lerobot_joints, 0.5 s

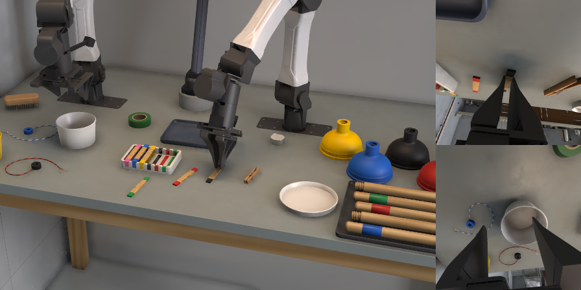R joints 11 -1 108 76 90 12, 266 -249 115, -5 -1 -100, 1 100 -1, 75. L joints 28 -3 135 20 101 20, 339 170 14, 50 -5 -87, 11 99 0, 11. Camera 1811 597 890, -85 -25 -47, -28 96 0
{"right_j1.pos": 11.4, "right_j2.pos": -1.0, "right_j3.pos": 107.5, "right_j4.pos": 76.3, "right_j5.pos": 90.1, "right_j6.pos": 11.9, "right_grip.pos": 100, "left_j1.pos": 28.4, "left_j2.pos": -2.8, "left_j3.pos": 135.0, "left_j4.pos": 19.6, "left_j5.pos": 101.0, "left_j6.pos": 19.6, "left_grip.pos": 15}

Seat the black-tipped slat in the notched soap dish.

{"right_j1.pos": 11.4, "right_j2.pos": -1.0, "right_j3.pos": 107.5, "right_j4.pos": 76.3, "right_j5.pos": 90.1, "right_j6.pos": 11.9, "right_grip.pos": 100, "left_j1.pos": 36.7, "left_j2.pos": -0.5, "left_j3.pos": 122.8, "left_j4.pos": 31.4, "left_j5.pos": 105.2, "left_j6.pos": 28.8, "left_grip.pos": 10}
